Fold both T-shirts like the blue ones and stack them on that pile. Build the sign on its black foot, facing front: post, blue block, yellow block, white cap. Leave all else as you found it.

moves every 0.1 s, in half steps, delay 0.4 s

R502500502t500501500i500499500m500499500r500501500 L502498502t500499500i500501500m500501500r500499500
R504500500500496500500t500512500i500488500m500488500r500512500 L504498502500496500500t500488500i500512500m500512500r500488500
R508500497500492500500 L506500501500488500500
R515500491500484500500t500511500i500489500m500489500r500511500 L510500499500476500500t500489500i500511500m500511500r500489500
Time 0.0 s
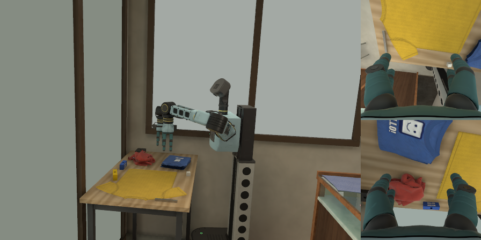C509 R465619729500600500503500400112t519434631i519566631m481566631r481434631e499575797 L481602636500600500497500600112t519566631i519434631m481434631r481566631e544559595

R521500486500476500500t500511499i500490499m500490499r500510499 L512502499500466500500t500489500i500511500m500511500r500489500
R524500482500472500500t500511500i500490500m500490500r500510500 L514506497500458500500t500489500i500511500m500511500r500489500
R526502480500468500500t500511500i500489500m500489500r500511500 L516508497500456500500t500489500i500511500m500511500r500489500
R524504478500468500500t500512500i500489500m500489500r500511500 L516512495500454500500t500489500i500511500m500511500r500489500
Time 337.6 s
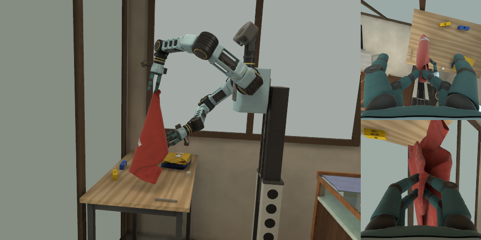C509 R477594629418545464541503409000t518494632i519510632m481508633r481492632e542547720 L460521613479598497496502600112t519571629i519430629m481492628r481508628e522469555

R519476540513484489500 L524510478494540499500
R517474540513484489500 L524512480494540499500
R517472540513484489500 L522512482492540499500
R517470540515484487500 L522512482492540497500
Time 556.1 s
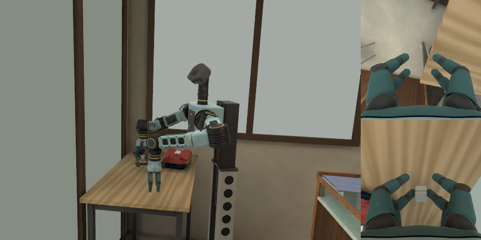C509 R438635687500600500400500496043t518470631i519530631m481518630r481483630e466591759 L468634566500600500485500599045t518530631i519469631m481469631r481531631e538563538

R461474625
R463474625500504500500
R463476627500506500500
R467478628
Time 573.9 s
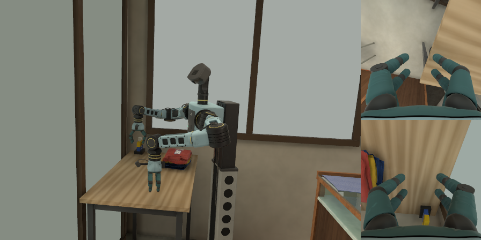C509 R426619721500600500400500498060t518462631i519538631m481538631r481462631e476580775 L468634566500600500485500599045t518530631i519469631m481469631r481531631e538563538

hold
hold
hold
hold
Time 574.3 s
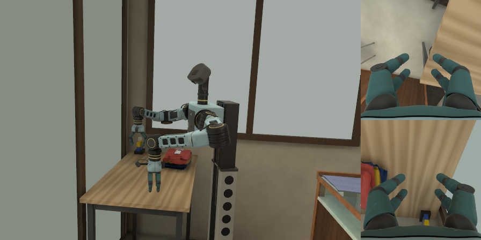C509 R427620713500600500400500496060t518462631i519538631m481538631r481462631e473583772 L468634566500600500485500599045t518530631i519469631m481469631r481531631e538563538

hold
R502500502
hold
hold
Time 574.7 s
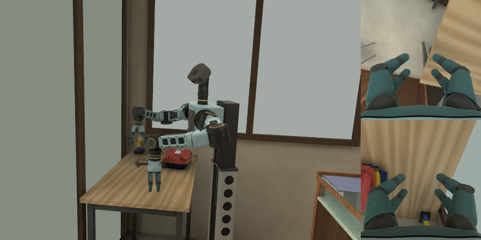C509 R427620712500600499400500496060t518462631i519538631m481538631r481462631e473583772 L468634566500600500485500599045t518530631i519469631m481469631r481531631e538563538

R502500502
hold
hold
hold
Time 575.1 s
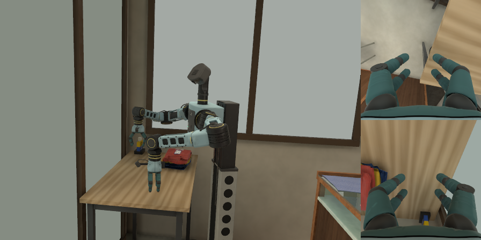C509 R427620712500600499400500496060t518462631i519538631m481538631r481462631e473583772 L468634566500600500485500599045t518530631i519469631m481469631r481531631e538563538

done
